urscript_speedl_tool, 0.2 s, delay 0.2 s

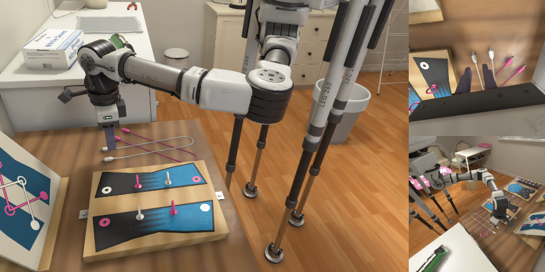R -216 446 584, -1 100 -1, -36 0 93, 26. Base. Camera 505, 4 58 82, 100 -6 0

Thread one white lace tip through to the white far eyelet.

speedl(in_tool([0.002, 0.001, -0.001, 0.00, 0.00, 0.00]), a=5)
rq_move(196)
set_base([0.000, 0.000, 0.00])
